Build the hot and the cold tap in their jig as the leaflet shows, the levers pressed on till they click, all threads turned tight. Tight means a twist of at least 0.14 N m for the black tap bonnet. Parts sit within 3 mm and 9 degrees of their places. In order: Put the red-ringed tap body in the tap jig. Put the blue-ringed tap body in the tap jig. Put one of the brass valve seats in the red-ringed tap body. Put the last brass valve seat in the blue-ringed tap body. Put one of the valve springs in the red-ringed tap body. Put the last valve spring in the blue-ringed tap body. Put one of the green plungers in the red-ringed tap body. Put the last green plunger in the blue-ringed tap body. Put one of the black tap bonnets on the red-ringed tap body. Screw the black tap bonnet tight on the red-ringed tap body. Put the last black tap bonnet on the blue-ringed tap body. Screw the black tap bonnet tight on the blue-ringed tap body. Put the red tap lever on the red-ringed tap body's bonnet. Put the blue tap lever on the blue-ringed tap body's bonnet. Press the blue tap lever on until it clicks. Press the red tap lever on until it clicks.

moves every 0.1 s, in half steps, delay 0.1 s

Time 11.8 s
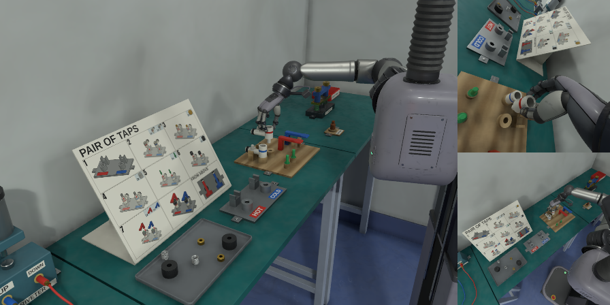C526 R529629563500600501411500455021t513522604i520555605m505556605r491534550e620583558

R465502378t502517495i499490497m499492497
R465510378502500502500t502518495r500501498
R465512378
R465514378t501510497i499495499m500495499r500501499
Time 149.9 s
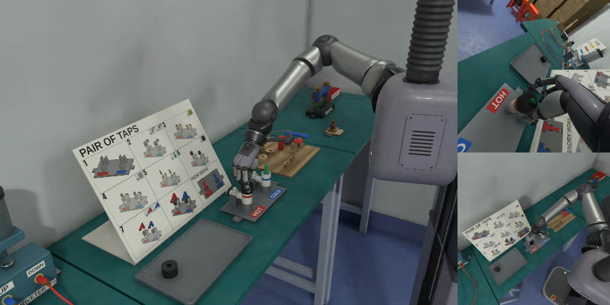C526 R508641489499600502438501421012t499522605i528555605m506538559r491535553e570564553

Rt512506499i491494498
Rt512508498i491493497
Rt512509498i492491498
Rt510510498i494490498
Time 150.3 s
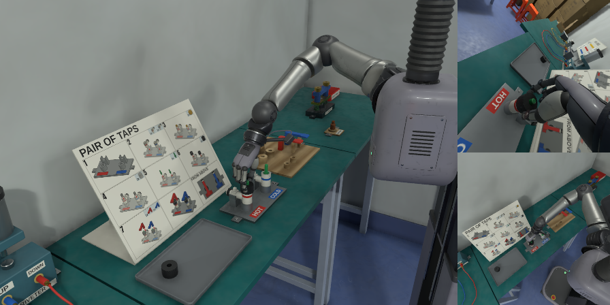C526 R508641489499600502438501421018t507518605i520559606m506538559r491535553e570564553

Rt508511498
Rt503498500i497501500
R500498498502500500500t501495499i498504499
Rt499495499i500504499
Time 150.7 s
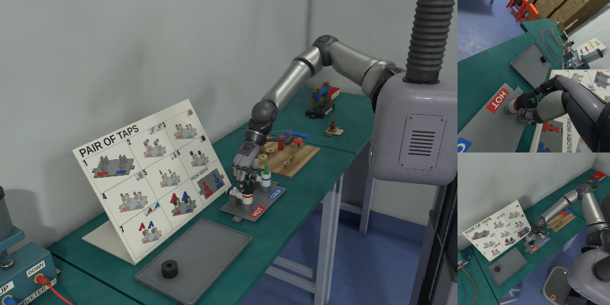C526 R508641489499600502438501421020t515517605i512561606m506538559r491535553e570564553

R500500498t493497500i506502500
Rt486502500i514498500
Rt482506500i517494500
Rt486508500i513492500
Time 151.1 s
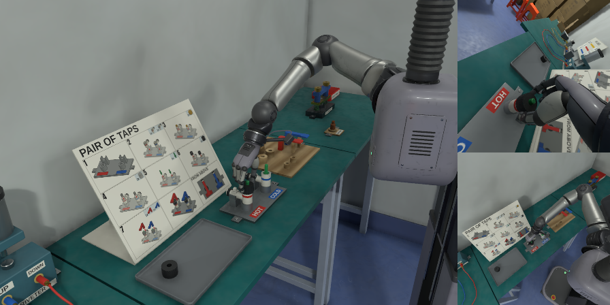C526 R508641489500600503438502421026t509513605i518564605m506538559r491535553e570564553

Rt495509500i505492500
Rt503511500i497490499
Rt508512500i494489498
Rt509508500i494492498
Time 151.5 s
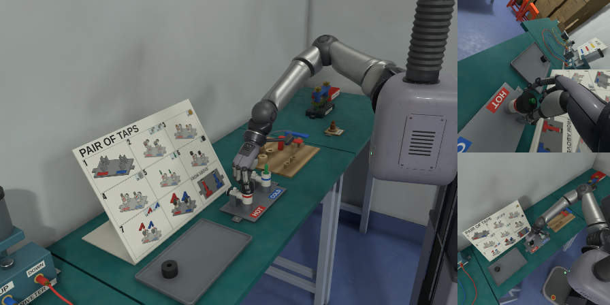C526 R508641489500600503438502421012t497522605i529555605m506538559r491535553e570564553

Rt509506500
Rt509505500i493493498
Rt510506499i493493497
Rt511506498i492493497
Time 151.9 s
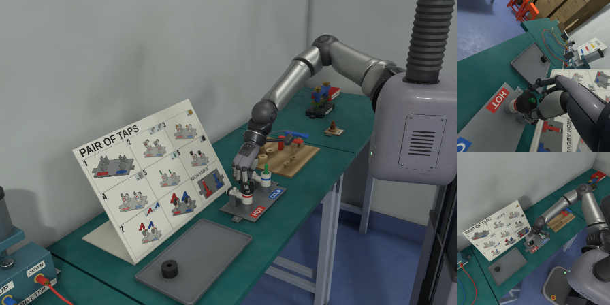C526 R508641489500600503438502421012t500522605i527556606m506538559r491535553e570564553

Rt512507498i492493497
Rt512508498i492492498
Rt511509498i492491498
Rt509510498
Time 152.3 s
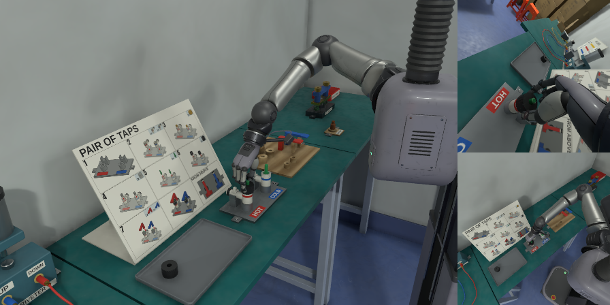C526 R508641489500600503438502421018t508518605i519559605m506538559r491535553e570564553

Rt504499500i496500500
Rt502496500i498503500
Rt501495500i499504500
Rt496497500i504503500
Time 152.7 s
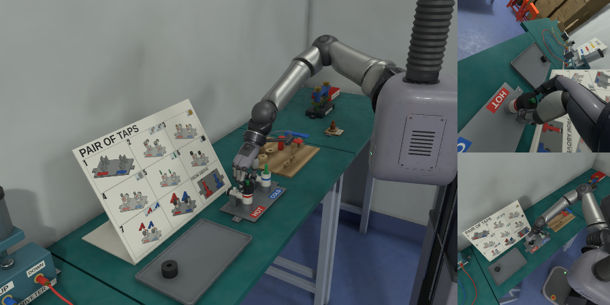C526 R508641489499600503438502421022t514515605i512562606m506538559r491535553e570564553

Rt489500500i511500500
Rt483505500i517495500
Rt483507499i515493499
Rt491509499i508492499
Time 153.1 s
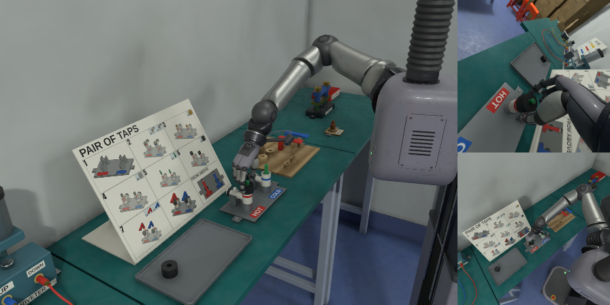C526 R508641489500600503438502421024t505514605i522563606m506538559r491535553e570564553

Rt500510500i500491499
Rt507512500i495489498
Rt509508501i494491499
Rt509506500
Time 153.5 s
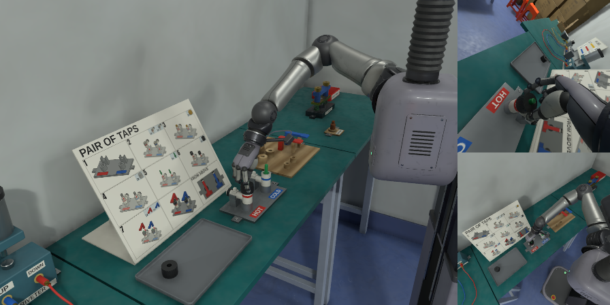C526 R508641489500600503438502421011t497523605i529554605m506538559r491535553e570564553

Rt509505500i494493498
Rt510505499i493493497
Rt511506499i492493497
Rt511507498i491493497
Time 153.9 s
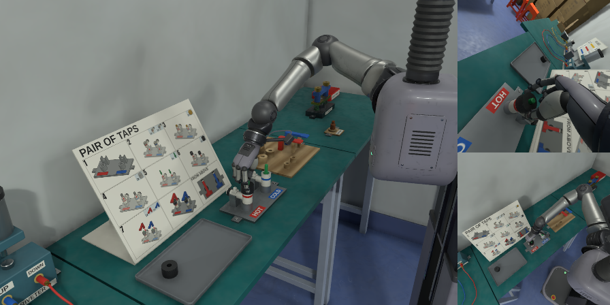C526 R508641489500600503438502421013t501521605i526556605m506538559r491535553e570564553

Rt511508498i491493497
Rt511509498i492492498
Rt510510498
Rt505500500i496500500
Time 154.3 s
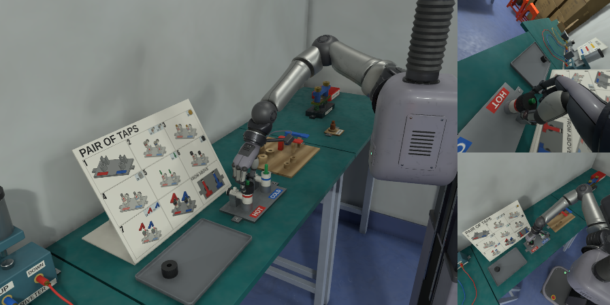C526 R508641489500600503438502421019t510517605i516559605m506538559r491535553e570564553

Rt503497500i498502500
Rt501495500i498504500
Rt499496500i501503500
Rt492498500i508502500
